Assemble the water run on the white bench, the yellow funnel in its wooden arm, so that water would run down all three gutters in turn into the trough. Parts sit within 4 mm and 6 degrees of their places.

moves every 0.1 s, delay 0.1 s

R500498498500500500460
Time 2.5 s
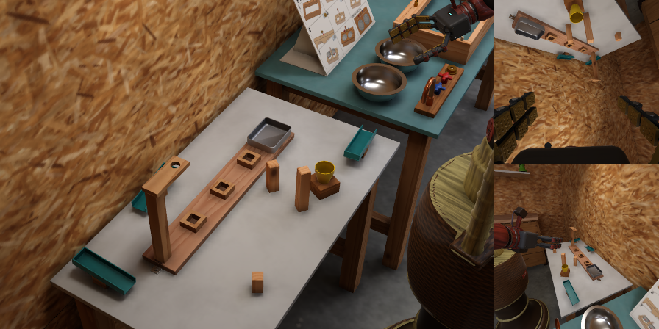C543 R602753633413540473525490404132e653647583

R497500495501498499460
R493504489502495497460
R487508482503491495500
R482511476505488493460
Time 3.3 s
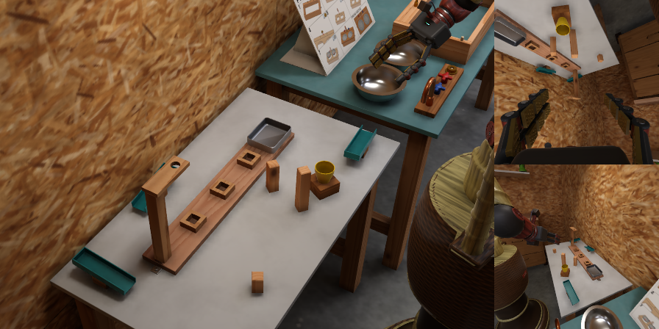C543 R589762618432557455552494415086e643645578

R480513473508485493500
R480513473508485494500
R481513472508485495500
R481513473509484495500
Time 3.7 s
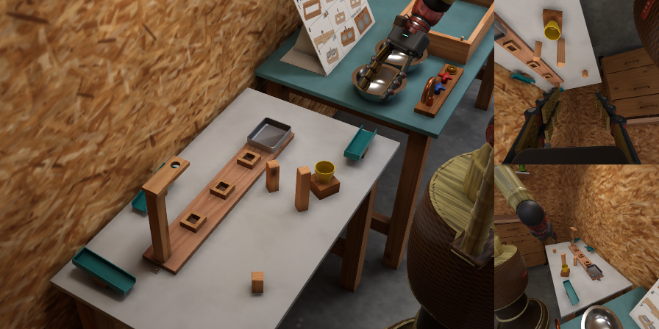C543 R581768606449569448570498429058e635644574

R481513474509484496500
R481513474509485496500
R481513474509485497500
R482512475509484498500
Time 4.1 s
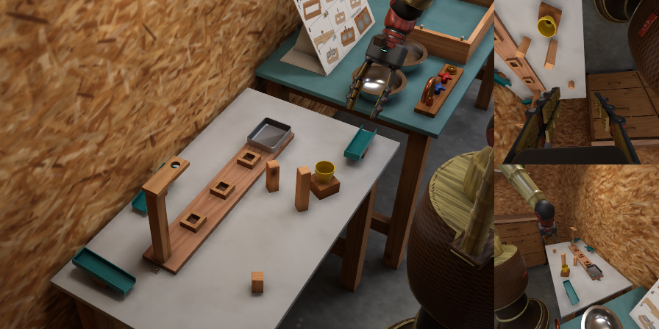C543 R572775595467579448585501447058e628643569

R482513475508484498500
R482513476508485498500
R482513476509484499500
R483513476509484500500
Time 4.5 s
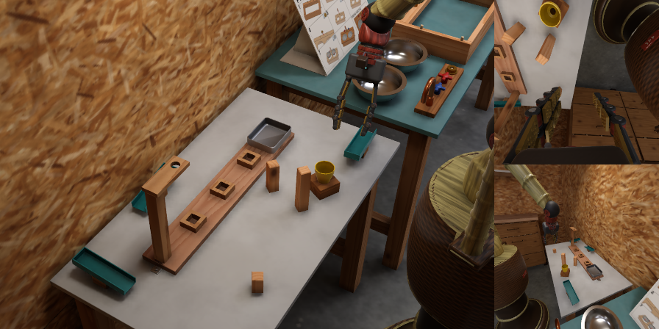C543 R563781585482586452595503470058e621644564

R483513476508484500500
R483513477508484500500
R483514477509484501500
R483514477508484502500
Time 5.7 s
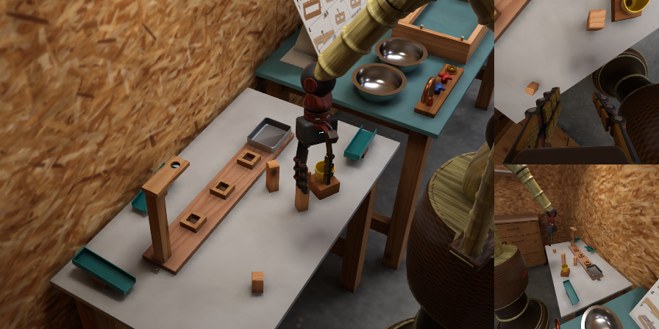C543 R539802555502599483589506545058e599650548

R484514479506483505500
R484514479506484505500
R484514479505484505500
R484514479505483505500
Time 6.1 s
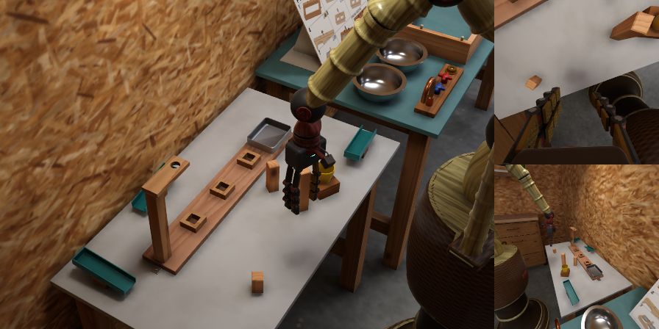C543 R530810545499600493572506569058e592654542

R484515479505483506500
R484514479505483506500
R484514479505483506500
R483514479504483506500
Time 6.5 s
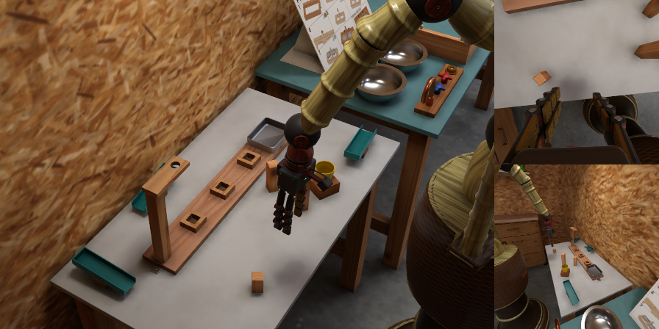C543 R523816537492600500554504584058e586658536

R484515480504483506500
R484514480504483506500
R484513479503483507500
R484514479503483507500
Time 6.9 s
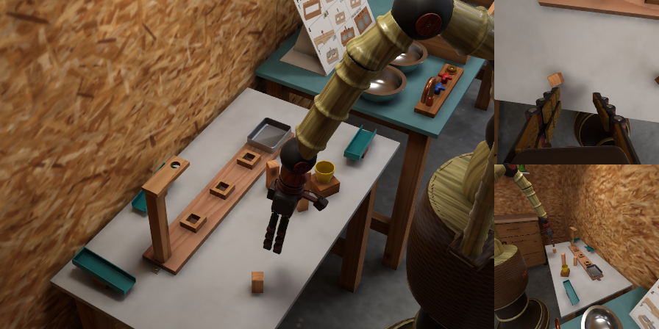C543 R515823528484599502530503595058e580664530

R485514480503483507500
R485514480502484506500
R487511483502486506500
R491508488501489504500
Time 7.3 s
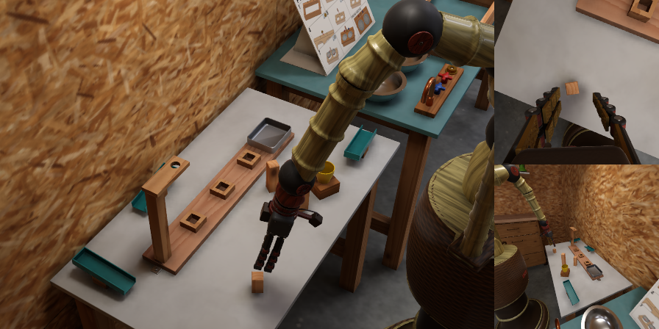C543 R508830519474597501504500600058e576670525

R495503493500493503500
R499500497
R502499499500500501500
R502498500
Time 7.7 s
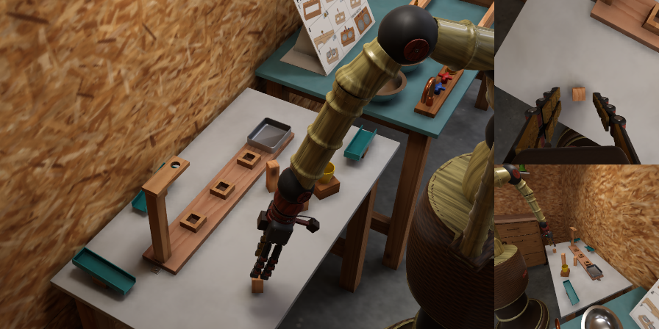C543 R507831517473596500500500600058e575671524

hold
hold
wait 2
R502497500
R503496500
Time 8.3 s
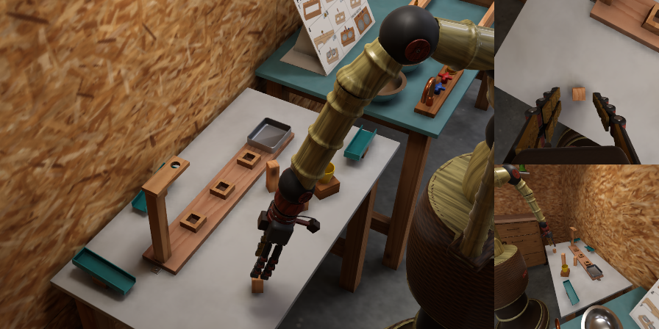C543 R507831517473596500501500600058e576671524

R502497500
hold
hold
R503505501
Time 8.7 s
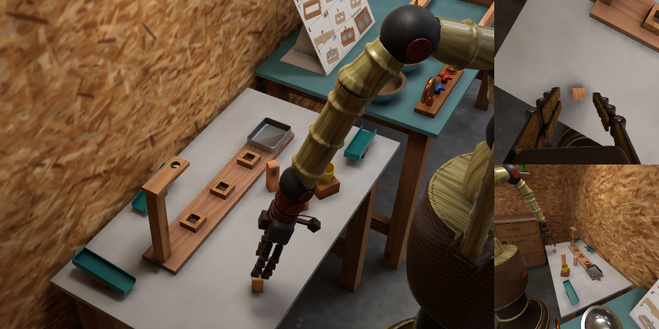C543 R507830517473596500501500600058e576671524

R504513502
R504519502
R502521502
R499522501
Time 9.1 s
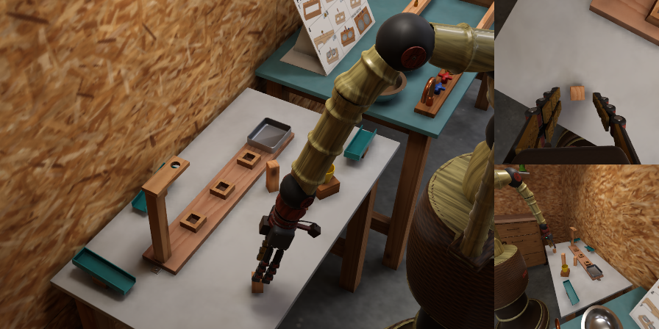C543 R508838518473596500501500600058e574678524

R496520501500499501460
R496517500500499501460
R497513500500500500460
R499506500
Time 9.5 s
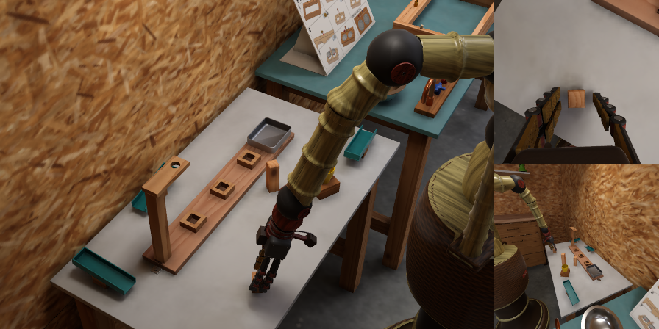C543 R506847518473596500500500600058e570685524

hold
R502498500500500501460
R502498500500500501460
R501498500500500500461
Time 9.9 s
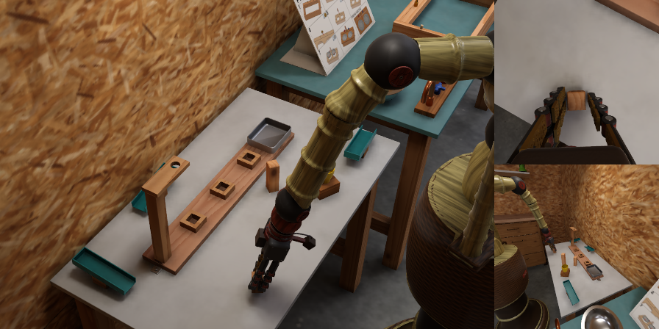C543 R505847519472596500500500600030e571686524

hold
hold
hold
R502488500
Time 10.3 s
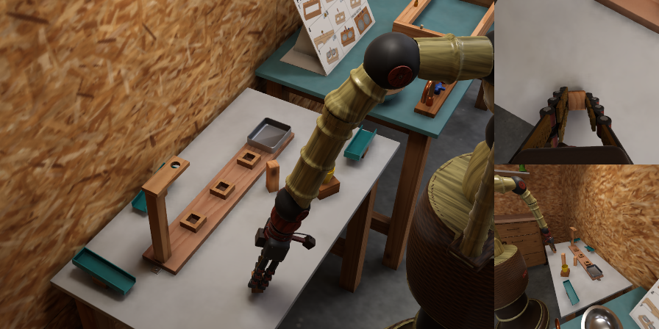C543 R505847519473596500500500600029e570686524

R502478504500502500500
R500474520500505499500
R500478537500506497500
R499484548499507497500
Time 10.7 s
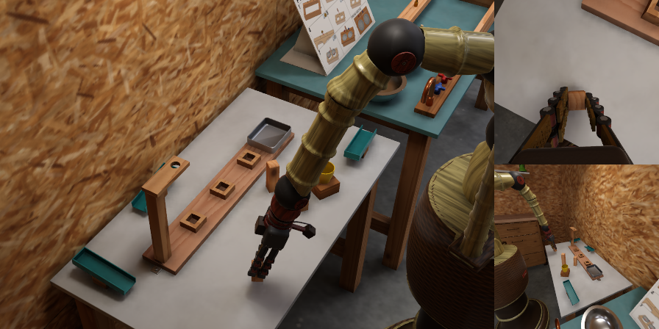C543 R505838527474597501506500600029e569677529

R498489553500507498500
R499489554501507499500
R499488553501507500500
R498488553501507501500
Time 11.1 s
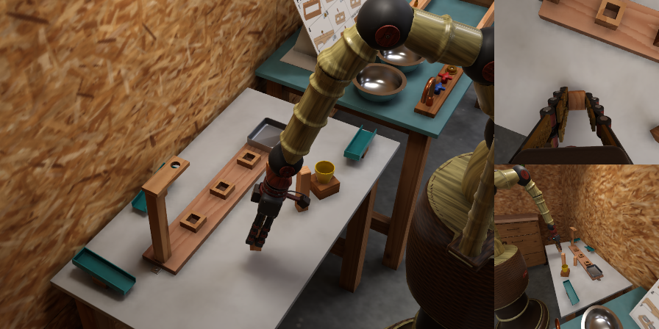C543 R504834549476597503516500599029e568673542

R498490554501507502500
R498491555501507502500
R498493555501507501500
R498494555501507501500
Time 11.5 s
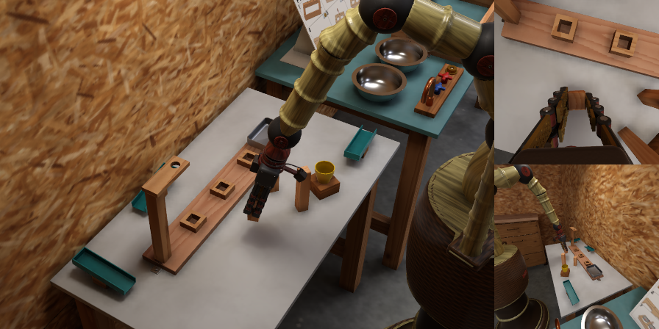C543 R503831573475597506526501596029e570672555

R499495555501507501500
R499495554501507501500
R499497554501507501500
R499498554501507501500
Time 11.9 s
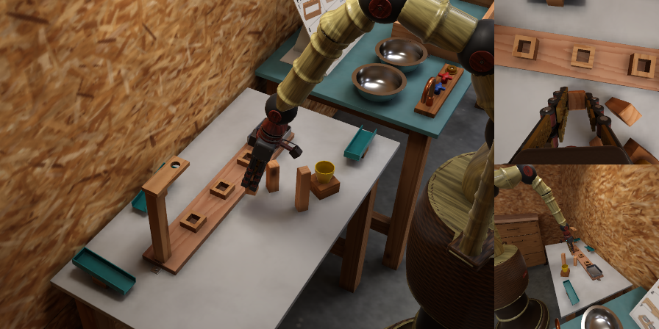C543 R502830596474596509536501593029e572675567

R499500554501507500500
R498499554501507500500
R499500553501507501500
R499500551501507501500
